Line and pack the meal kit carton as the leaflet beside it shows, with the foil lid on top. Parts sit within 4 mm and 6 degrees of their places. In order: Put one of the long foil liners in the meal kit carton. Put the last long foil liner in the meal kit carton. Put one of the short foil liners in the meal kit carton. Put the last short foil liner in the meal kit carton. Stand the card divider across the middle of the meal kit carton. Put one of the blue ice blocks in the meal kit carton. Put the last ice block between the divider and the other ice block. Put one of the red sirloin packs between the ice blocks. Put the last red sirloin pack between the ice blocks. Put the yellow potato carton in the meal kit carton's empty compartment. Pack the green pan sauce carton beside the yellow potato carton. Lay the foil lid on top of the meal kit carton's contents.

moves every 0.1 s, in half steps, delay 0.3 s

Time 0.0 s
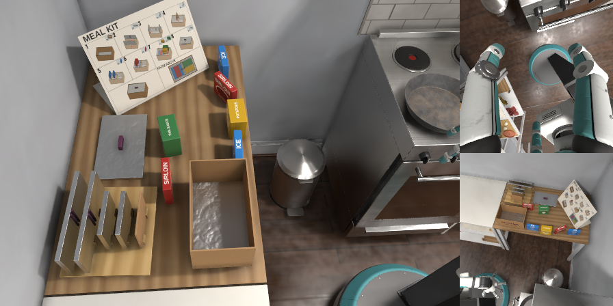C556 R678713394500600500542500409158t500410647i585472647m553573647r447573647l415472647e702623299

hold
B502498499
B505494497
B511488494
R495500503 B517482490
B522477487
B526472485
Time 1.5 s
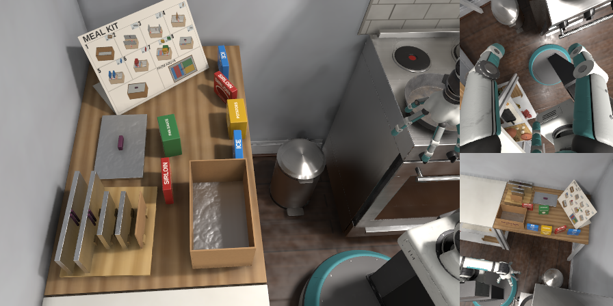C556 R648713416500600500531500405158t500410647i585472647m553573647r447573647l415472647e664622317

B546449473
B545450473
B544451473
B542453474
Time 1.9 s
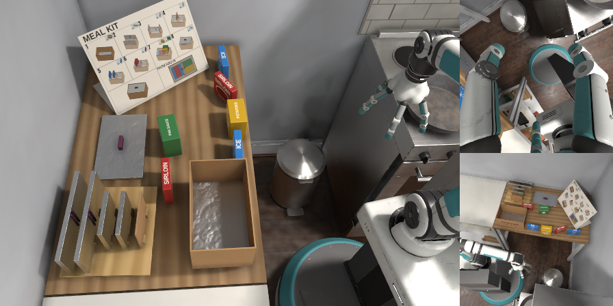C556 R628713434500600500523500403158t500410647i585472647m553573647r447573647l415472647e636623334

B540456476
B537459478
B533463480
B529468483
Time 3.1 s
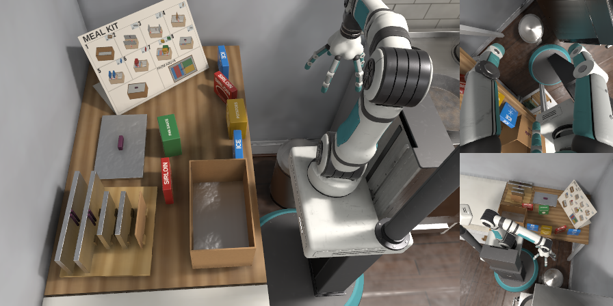C556 R595713473500600500506500400158t500410647i585472647m553573647r447573647l415472647e584622375

hold
hold
hold
R500492500e500492500
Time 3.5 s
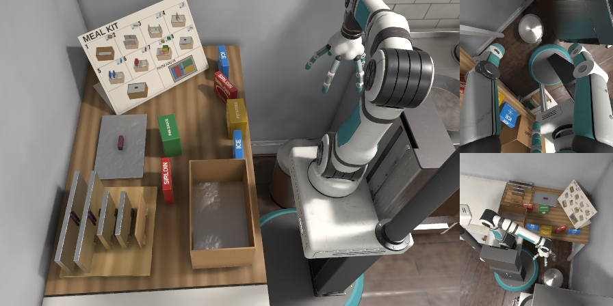C556 R595713472500600500506500400158t500410647i585472647m553573647r447573647l415472647e583623376

R500482500e500482500
R498472501e500472500
R498464501e500464500
R500454500e501460498
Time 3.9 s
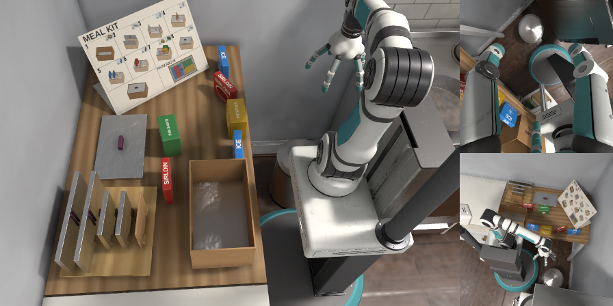C556 R595711473500600500506500400158t500410647i585472647m553573647r447573647l415472647e583622376

R500450500e499460498
R498452499e501460498
R498458499e500460500
R499460502e499460502
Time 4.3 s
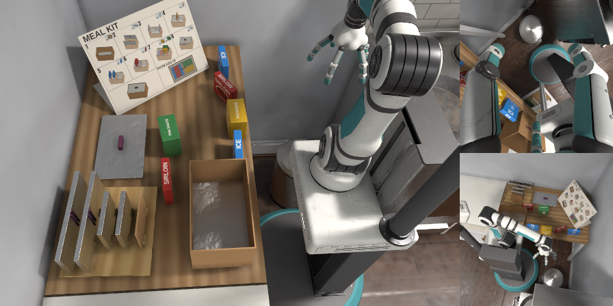C556 R595702473500600500506500400158t500410647i585472647m553573647r447573647l415472647e583615375

R499462502e499460502
R500462500e500460500
R498460499e500460500
R498460499e500460500
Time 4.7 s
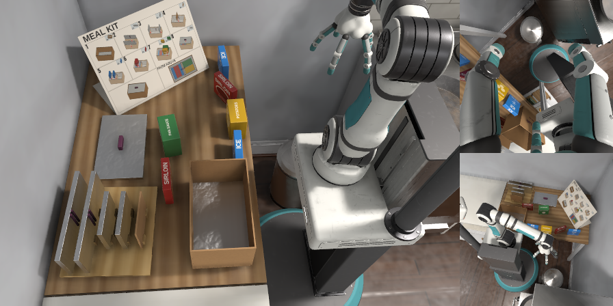C556 R595692473500600500506500400158t500410647i585472647m553573647r447573647l415472647e583606375

R498460499e500460500
R499460502e500460500
R499462502e499460502
R500462500e500460500
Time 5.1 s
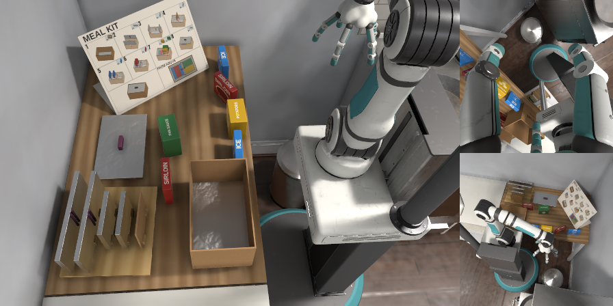C556 R595684473500600500506500400158t500410647i585472647m553573647r447573647l415472647e583597375

R498458499e500460500
R498460501e500460500
R499462502e500460500
R500462500e500460500
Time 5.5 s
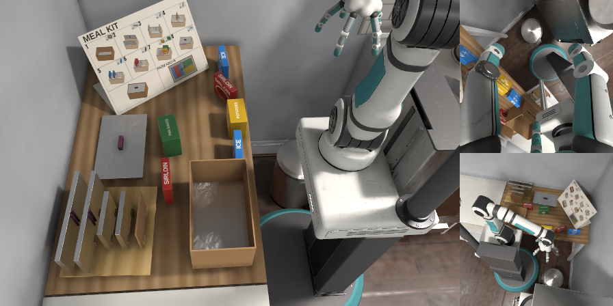C556 R595675473500600500506500400158t500410647i585472647m553573647r447573647l415472647e583588375

R498458499e500460500
R498462499e500460500
R499470502e501460504
R499482502e501470504
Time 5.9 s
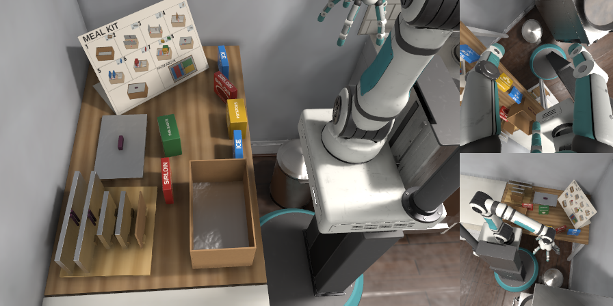C556 R595667473500600500506500400158t500410647i585472647m553573647r447573647l415472647e583579375

Re500486500
R498496499
R498496499
hold
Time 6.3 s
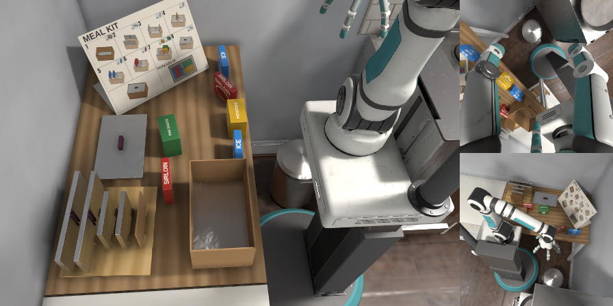C556 R595661473500600500506500400158t500410647i585472647m553573647r447573647l415472647e583570376

hold
Ri501500499l499500499
Ri508498496l492498496
Ri516495491l484495491
Ri523492486l477492486
hold
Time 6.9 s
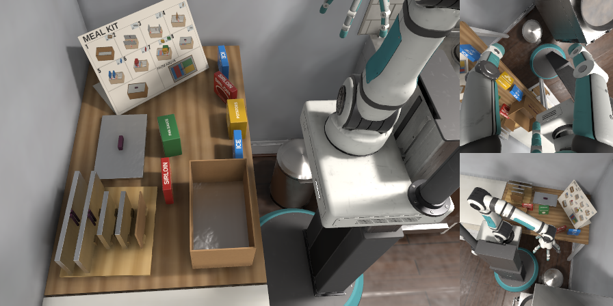C556 R595660473500600500506500400158t500410647i586472647m553573647r447573647l414472647e583570376

Ri513496490l487496490
hold
Ri503499497l497499497
hold
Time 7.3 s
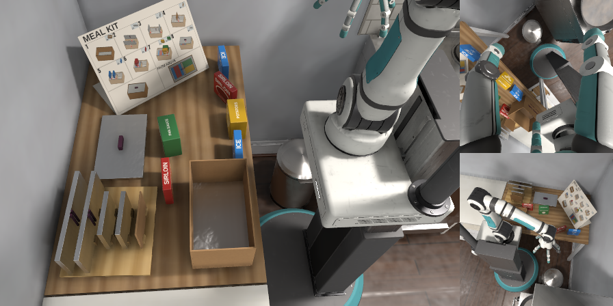C556 R595660473500600500506500400158t500410647i607465634m553573647r447573647l393465634e583570376

R484504499500490500500t500503500m498498500r502498500
R450510499499472502500t500507500m496495500r504495500
R415516497499452502500t500509500m495492500r505492500
R390522492499436502500t500510500m494492500r506492500
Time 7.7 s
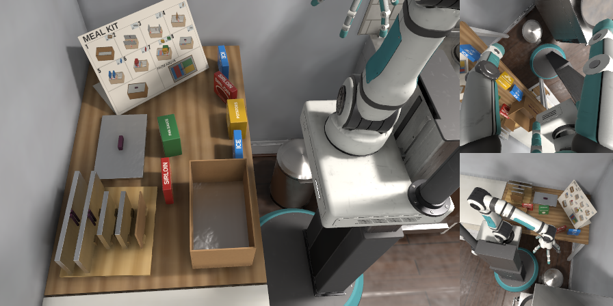C556 R595660473500600500506500400158t500410647i612463629m553573647r447573647l388463629e583570376

R379524486499428504500t500509500m494492500r506492500
R377526479499424504500t500507500m494492500r506492500
R377528473497422503500t500505500m494491500r506491500
R379528465497420503500t500505500m494491500r506491500
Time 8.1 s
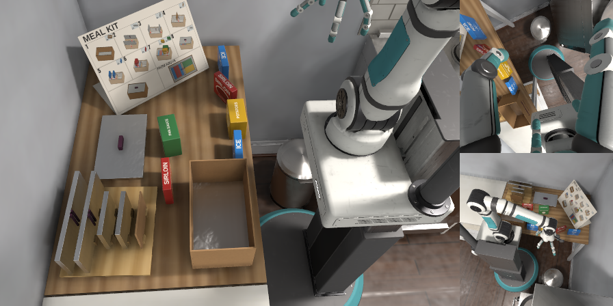C556 R578664472499600499539500408144t500420647i613463629m547565647r453565647l387463629e586570376

R381528458496420505500t500506500m494491500r506491500
R383528450494420505500t500507500m493491500r507491500
R387526445497422503500t500508500m493491500r507491500
R391526438497422503500t500508500m493491500r507491500
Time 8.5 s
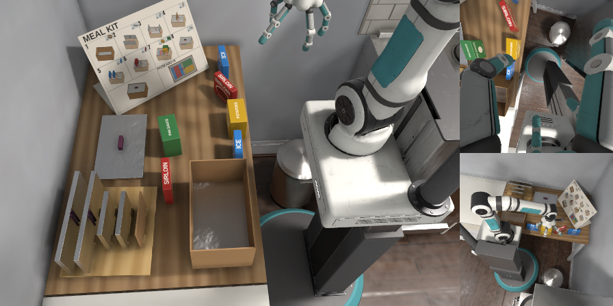C556 R554669467499600497580499440124t500428647i613463629m541556647r459556647l387463629e590570381

R394528430495422503500t500508500m493491500r507491500
R397528425496422501500t500508500m493491500r507491500
R400526424496422501500t500508500m493490500r507490500
R400526424496424501500t500509500m493490500r507490500
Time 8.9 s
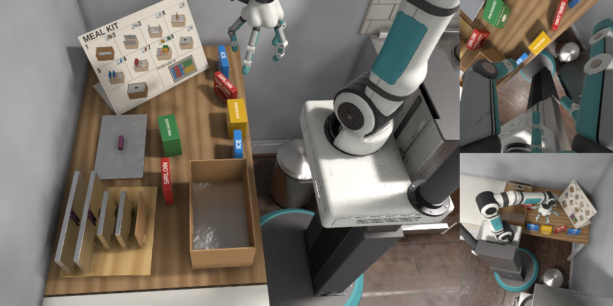C556 R526676453501600494600499505098t500438647i613463629m532544647r468544647l387463629e587569389

R400526424496424501500t500510500m493490500r507490500
R400526424496422499500t500511500
R400526424496422499500t500511499m496495499r504495499
R400528422496422499500t500511499m497496499r503496499
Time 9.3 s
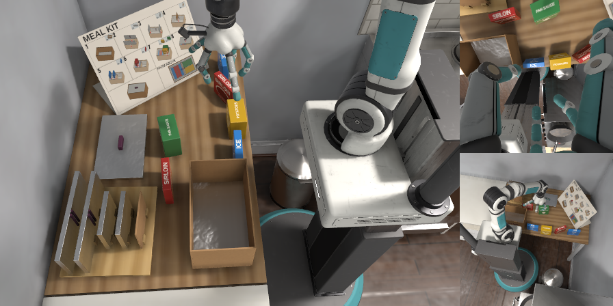C556 R504682436506600494580499560072t500448647i613463629m524533647r476533647l387463629e577569396

R402528422496424499500t500511500
R402526422498424499500t500501500
R402526422499422498500t500503498i498501502m497495498r503495498l502501502
R402526422499422498500t500502500i500501500m500499500r500499500l499500500
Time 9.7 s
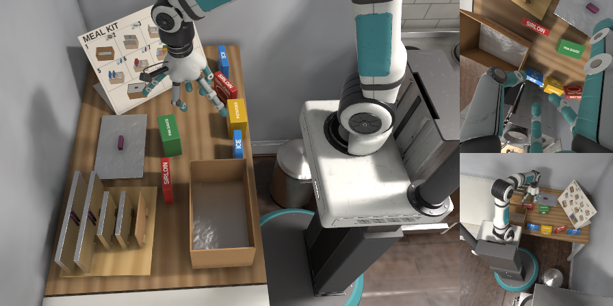C556 R482688419511599497532499595051t500462646i613463629m518525647r482525647l387463629e559573398

R402526424500424500500i501500500
R404526425500424500500t500502501m501502501r499502501
R404526423501424498500t500501500m499500500r501500500l501500500
R406524425502422499500t500506497i497501502m497496498r503496498l502500502
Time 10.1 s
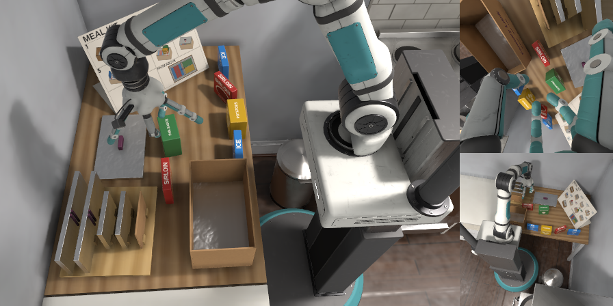C556 R460695401514599504473500596042t500467646i612464630m516522645r484522645l388464630e539582394

R406526425502422501500t500502500i500499500m501501500r499501500l499500499
R406526425500424500500t500503499i500500499m499498499r501498499l498500498
R411534429502428501500t500505498i499500500m497496498r503496498l501500501
R419550438502436501500t500499501i504499497m501502501r499502501l497499497
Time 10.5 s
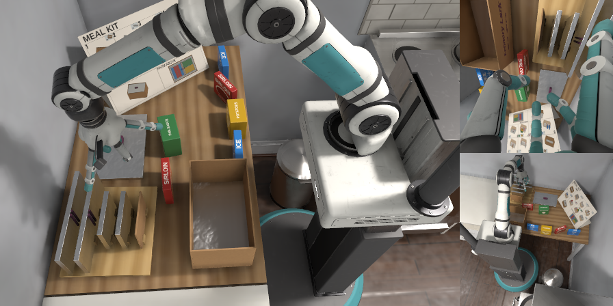C556 R438701384511598513423500564040t500470646i612464630m516522646r484522646l390464632e523595385

R437570452501448502500i504499496
R461588471499466502500i507498494r497504502
R479592487499482502500i504499496
R492588498
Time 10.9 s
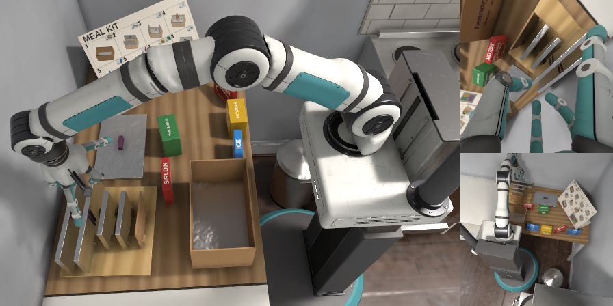C556 R417709367504598519401501514033t500474644i607465634m514520645r486520645l391464632e509614375

R501574502i503499497
R505554506i502499498
R503534505
R501514502i503499497
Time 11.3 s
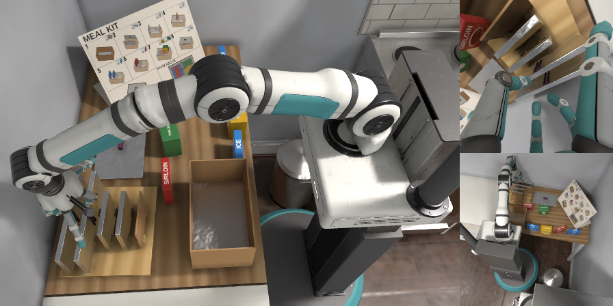C556 R411727362500598519400501497042t500471646i611464631m517523646r483523646l389464631e503629372

Ri502499498
Ri502499498
hold
hold
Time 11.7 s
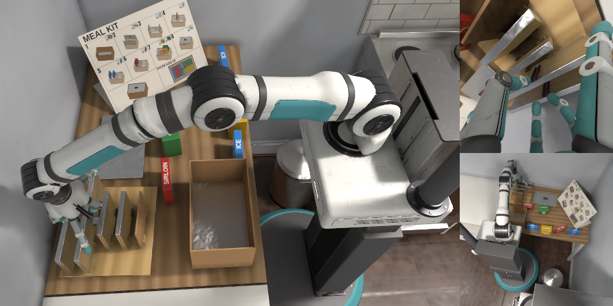C556 R411738363500598519400501497042t500471647i611464631m517523646r483523646l389464631e502634372

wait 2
R505496504
hold
R505496506
hold
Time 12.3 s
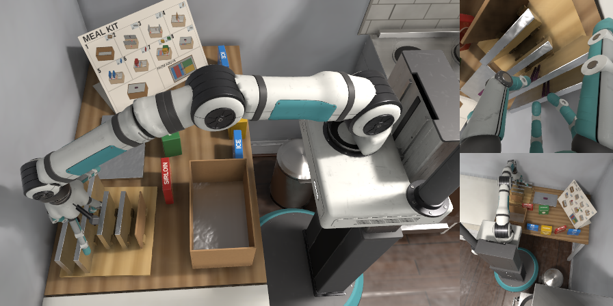C556 R411738363500598519400500498042t500471647i613463629m517523646r483523646l389464631e502634372

hold
R505512506t500501500r500499500l498499498
R508524509t500504500m498497500r502497500
R506530508t500505500r503496500
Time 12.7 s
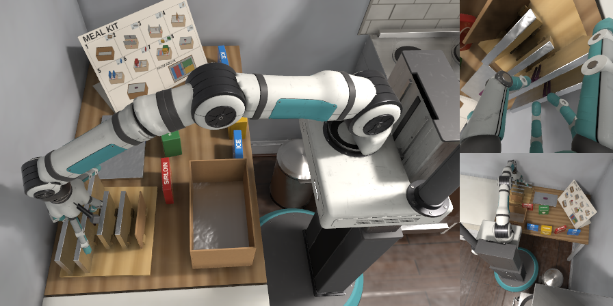C556 R411738363500598519400500498042t500471647i613463629m517523646r483523646l389464631e502633372

R503528505t500505500m498496500l499500499
R503522503t500505500m497496500r503496500
R502514501t500505500m497496500r503496500
R502506501499498502500t500505500m497496500r503496500
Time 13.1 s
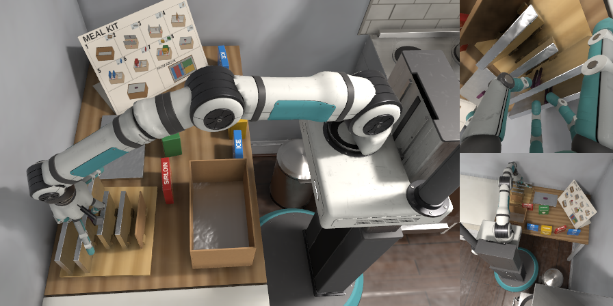C556 R412743364500598519400500498035t500475647i613463629m515521646r485521647l388463630e501635372

Rt500505500m497496500r503496500
Rt500505500m497496500r503496500
Rt500505500m497496500r503496500
Rt500500499m498498500r500499500
